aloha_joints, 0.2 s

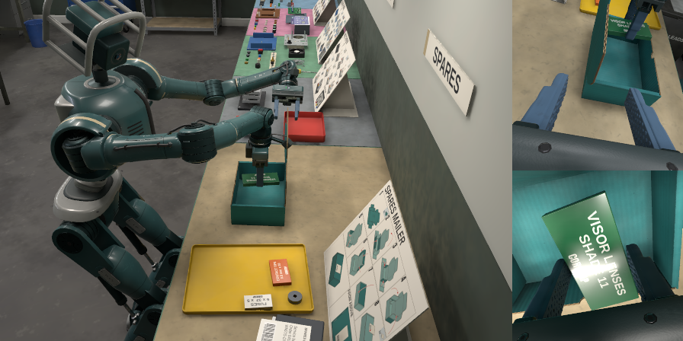R joints 102 10 -106 79 -76 80 -117, 487 -3 118, -1 -1 -100, 6 -100 1, 58. L joints 61 38 -25 55 -72 103 -74, 560 266 203, -1 -88 -47, -100 0 3, 60. Torso joints 349. Base. Camera 575 -1247 944, -7 84 -54, 100 8 0
[1.059, 0.666, -0.443, 0.966, -1.261, 1.803, -1.283, 0.54, 1.772, 0.172, -1.850, 1.385, -1.322, 1.389, -2.039, 0.53, 0.349, 0.000, 0.000, 0.000]

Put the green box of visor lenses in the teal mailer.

[1.059, 0.666, -0.443, 0.965, -1.261, 1.804, -1.283, 0.54, 1.719, -0.018, -1.838, 1.188, -1.328, 1.387, -2.010, 0.50, 0.349, 0.000, 0.000, 0.000]
